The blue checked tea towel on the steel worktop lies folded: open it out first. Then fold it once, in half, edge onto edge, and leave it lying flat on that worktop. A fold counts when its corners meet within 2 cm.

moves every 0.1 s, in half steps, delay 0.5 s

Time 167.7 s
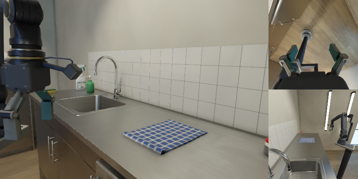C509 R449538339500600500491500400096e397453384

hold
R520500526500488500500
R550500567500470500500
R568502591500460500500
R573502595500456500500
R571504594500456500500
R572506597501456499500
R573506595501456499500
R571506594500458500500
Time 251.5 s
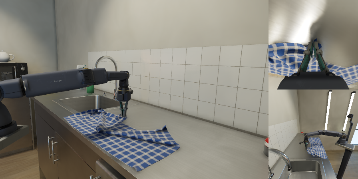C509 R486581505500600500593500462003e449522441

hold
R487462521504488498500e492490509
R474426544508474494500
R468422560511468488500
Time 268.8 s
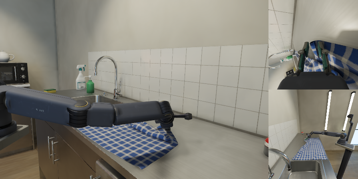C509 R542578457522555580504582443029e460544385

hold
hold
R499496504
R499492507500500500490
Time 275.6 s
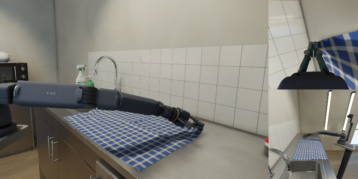C509 R577576448590538522463593493002e461536402

R500500500
hold
hold
hold
hold
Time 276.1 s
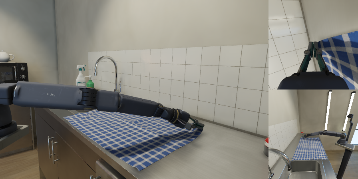C509 R577576448590537522464593493002e461537402

hold
R500484500499500504506
R497454500498500511500e501460499
R491434498495500517500e501446493
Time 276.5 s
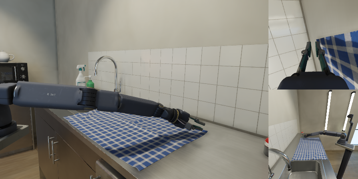C509 R577576448590537522464593493018e461537402

R483432492490500523500e498444493
R473440489486496528500
R465450485485494529500
R461460478483492528500
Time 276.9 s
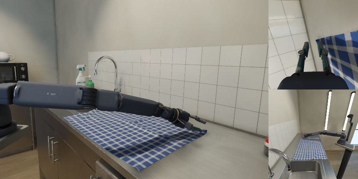C509 R577575448590538522462592493029e461535402

R458468475482492526500
R466478481486494522500
R484490491
hold
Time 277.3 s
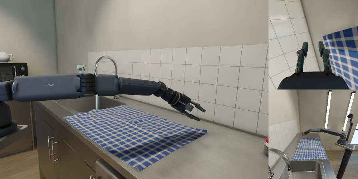C509 R574560446582554520448584486035e461523400

hold
hold
hold
R468498458519502515508
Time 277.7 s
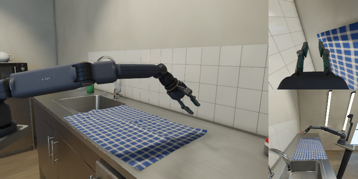C509 R565553442569571516434570473035e460515398

R433494416537504531500
R418490400541504535500e467490349
R416494405543504536500e459508366
R416496405540504536500e454518383
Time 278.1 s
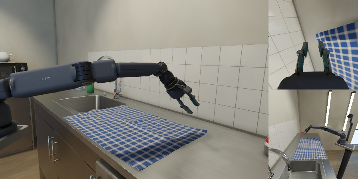C509 R565552441568571516433569473035e460515398

R414498407537502536500e451524396
R412508407534500536500e448532408
R412516410532498537500e449538419
R413528411530498535500e448546429
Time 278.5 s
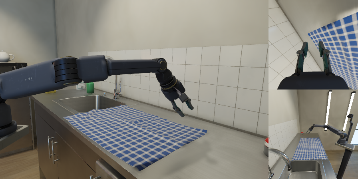C509 R551551424553578533420559492037e456511375

R415540415529498534500e449552438
R416552419527498533500
R421556423524498530500
R433550437520496523500
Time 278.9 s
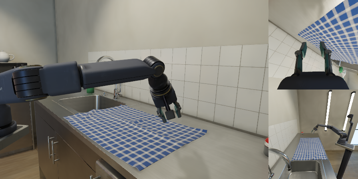C509 R532552404533577554407536507043e445516350

R451540453514496518500
R473522473
R491508492
hold
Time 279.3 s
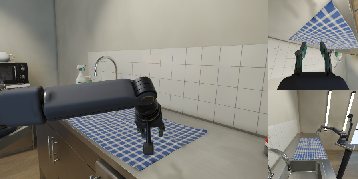C509 R514561386515570570401511511043e433527336

hold
R517500520486490479515e509496505
R532498542472478459500e515486511
R537498552464472454500e522476514
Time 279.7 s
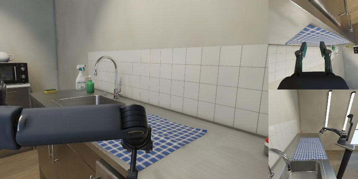C509 R505568377507564576400500510043e426534331

R538498550462472455500
R538498550462470458500
R540500552460468461500
R541500550459466465500
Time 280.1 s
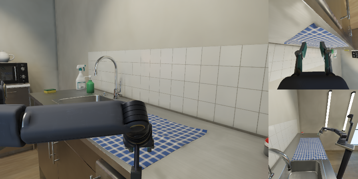C509 R507568381510569572401511503043e427534331

R542500549457466467500e544468547
R545502549456466471500e545472554
R546502547455464475500e549470565
R548508546452464478500e549474577
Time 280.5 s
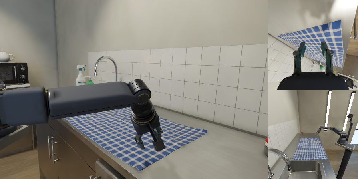C509 R516568392521582553412539473055e433527336

R549518547451464483500e550484585
R552534547450464487500e551498599
R552546544450466493500e548510608
R544546537456472498500e539520603
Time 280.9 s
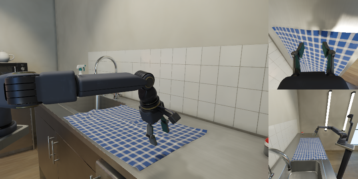C509 R526568403530591530435542437058e442520347

R533540529466478499500
R518526516482488500500
hold
hold
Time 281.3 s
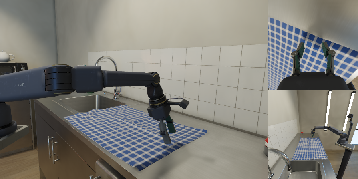C509 R536573412535593508458523412058e454516366

R499500499500500500500
hold
R496504504
R495508509
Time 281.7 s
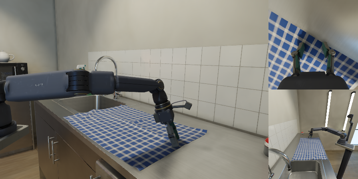C509 R543581419536593490474499404058e460520384

R496506507
R499504501
R500504500
hold
hold
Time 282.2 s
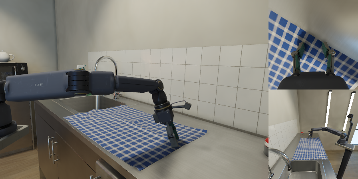C509 R542581419537593490474499403058e460520384

R507504495
R516502485
R523500478
R524498476
R523496478
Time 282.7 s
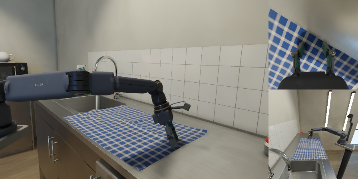C509 R542582420537593490474499404058e460521384

R524496479
R524496479
R526496477
R519498482
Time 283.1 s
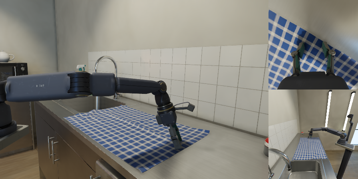C509 R546582416536593490474499404058e460522386

hold
R503498500
hold
R500500500
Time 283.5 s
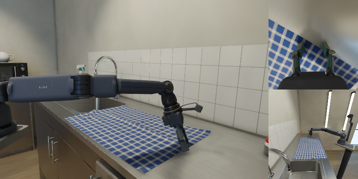C509 R551581411536593490474500404058e461524390

R496476496504504498485
R492432490512510495500
R482424481527520497500
R471450469543532503500
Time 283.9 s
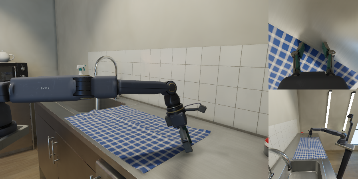C509 R553581410536593490474499403058e461525393

R465474461550540510500e477496412
R462484458550542516500
R462490458548542519500
R461492457548542522500
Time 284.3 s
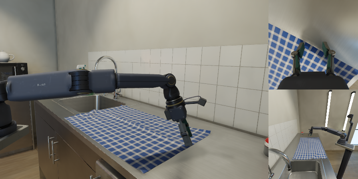C509 R552571408538592494468507405058e460521388

R459494453548542524500
R458498448547540529500
R456502447544538532500
R453504442543538536500e472534453
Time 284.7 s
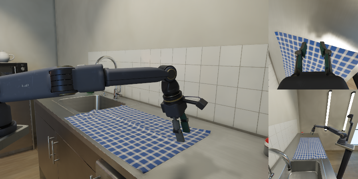C509 R544565400532593517441534427043e455517370

R451504435542536537500
R449508428540534539500
R451512429536530541500
R457514437529522537500
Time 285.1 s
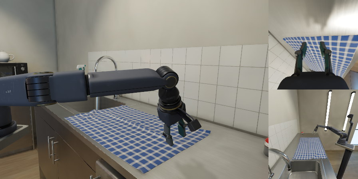C509 R535564389524588542415540465043e449520355

R469512453518514525500
R486508479509506511500
R497504497
hold
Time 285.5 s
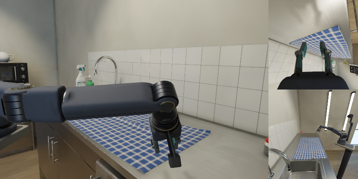C509 R525565376516578560402522497043e442527345

hold
hold
R483510528504498501500e479518478
R467524554509498502500e460534461
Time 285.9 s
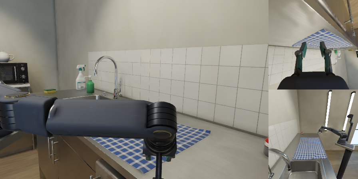C509 R518568366510570571401502511043e440531343

R466538556510498501500
R473548545510498501500
R483548528
R493540510
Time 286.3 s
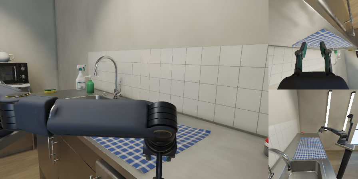C509 R518568367509570571401502511043e441531343

R499526501
R501512499
hold
hold
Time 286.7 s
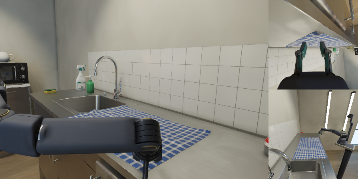C509 R511577378507565576400500509043e433538336

R500502500500500500490
R500502500500500500490
R500502500500500500490
hold
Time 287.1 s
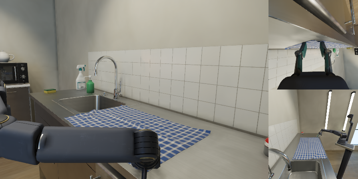C509 R511581379507564576400500509043e432542336

hold
R500502500500502500490
R501502499499502499490
R501502499499500499490
R500504500499500501490
R500504500499500501490
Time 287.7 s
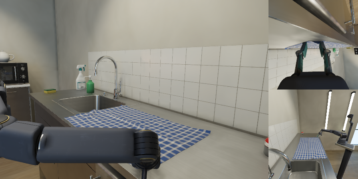C509 R511581379507564577400500509036e433542337

R500502500499500499492
R500502500499500499495
hold
hold
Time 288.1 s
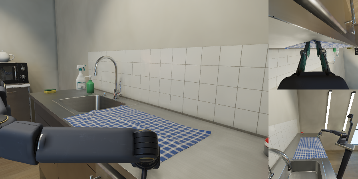C509 R511581379507564577400500510019e432542336

hold
hold
hold
hold
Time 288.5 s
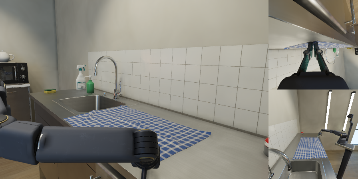C509 R511581379507564576400500510004e432542336

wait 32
R500500500
R500486500
R500472503e500492500
R500464506
R502466507
R502478504
hold
hold
hold
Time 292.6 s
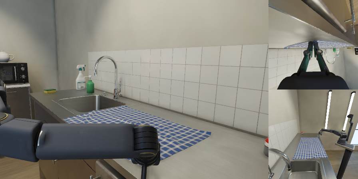C509 R511578379507565576400500510003e432540336

R502456515483492501500
R505412534463482502500
R501396547455478502500e542392549
R496400550456480501500e534402555
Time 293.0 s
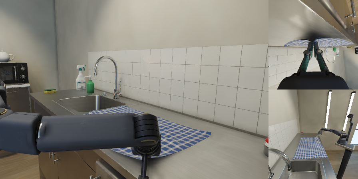C509 R511574380507565576400500510003e432538336

R489402554460482496500e524406557
R482406559463482496500e516412557
R474412565467484497500e510420558
R467418570470486497500e504426558
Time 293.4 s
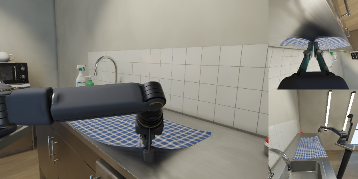C509 R512561385501577564400500501003e436527339

R460424574470486494500e499432558
R454432577470486494500e496436558
R446444581470484492500
R442454582470484492500e479430568
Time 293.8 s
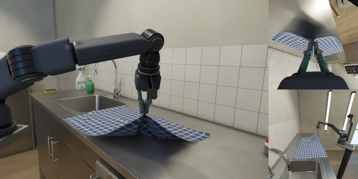C509 R509540397495593537401500487003e442506352

R438460584470484492500e473430578
R436466585468486490500e470436584
R435474587470486489500e465442587
R431480589473486489500e469454585
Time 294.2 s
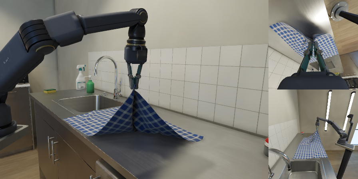C509 R499523414497599513403500476003e442490365

R430490587475486489500e472468579
R427502585478484488500e469474577
R424514582480484490500e474484574
R423524579480486490500e476490575
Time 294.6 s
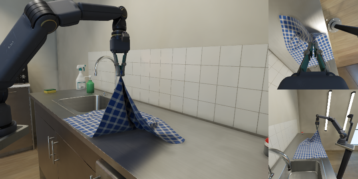C509 R485515433505599488406500465003e436475381

R425530578484486491500e478498575
R423536576487484494500e477500571
R423546571491484498500
R423554568497484500500
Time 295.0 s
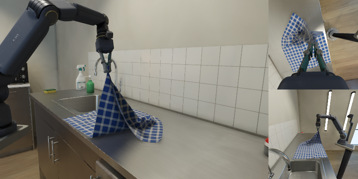C509 R469514453516594471411501454003e429467400

R428564562501486501500
R431574556501486501500
R435582549501484501500
R440586540501484501500e508534548
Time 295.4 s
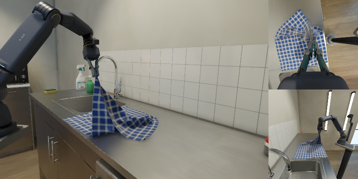C509 R454520468525589462416500446003e424466417

R442592531501484501500e510536546
R445598523501482501500e505536545
R448602515501480501500e504538544
R454598510501482501500e502540542
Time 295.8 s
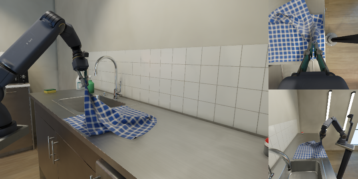C509 R436537483531588464424500435003e423470429

R465584503501484501500e502534534
R474566499501488501500e501528525
R486536498501494501500
hold
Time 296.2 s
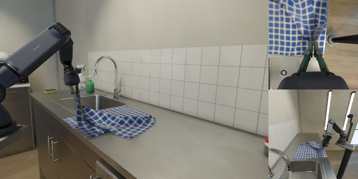C509 R423558489535588468433500425003e424478441

hold
hold
hold
hold
